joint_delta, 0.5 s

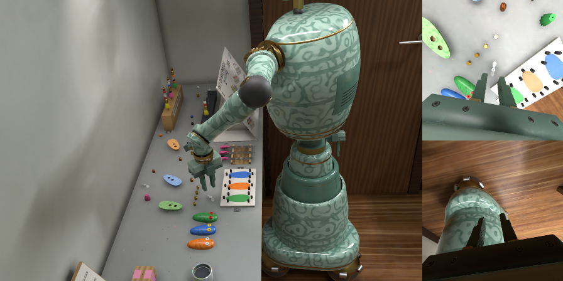R joints 6 35 -78 44 -81 27 -157, 52 -325 470, -23 30 -93, -80 -60 1, 30. L joints 74 129 -115 122 93 -55 -11, 92 548 867, -1 0 -100, -34 -94 0, 23. Torso joints 341. Base. Camera -776 1351 1866, 59 -58 -56, -75 -66 -11

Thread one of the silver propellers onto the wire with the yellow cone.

R501507494513494495514500 L542439399452422567539500 T498 B500500500
